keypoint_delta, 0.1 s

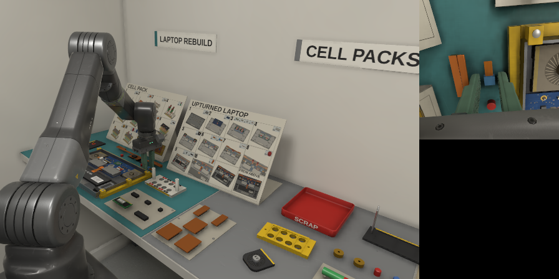R -229 538 1099, 0 100 0, -64 0 -77, 23. Base. Camera 553, 1 35 93, 100 -3 0

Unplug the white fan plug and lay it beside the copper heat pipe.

R498485500504500504497500496 B500500500
